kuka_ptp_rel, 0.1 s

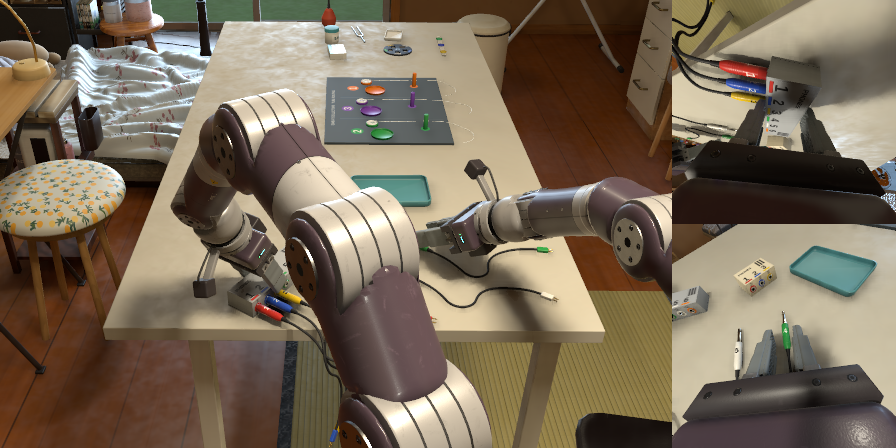R joints -25 82 -7 50 83 28 77, 670 208 799, 43 72 -54, 86 -52 0, 26. L joints 41 40 26 72 46 39 -101, 513 454 796, 45 -21 -87, 41 91 -1, 50. Torso joints 590. Camera -361 181 1500, 82 15 -56, 18 -98 0

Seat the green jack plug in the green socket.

R: PTP_REL {A1 -0.13, A2 1.75, A3 -0.33, A4 -1.98, A5 -1.03, A6 -0.01, A7 1.23}
L: GRIP(39.7)
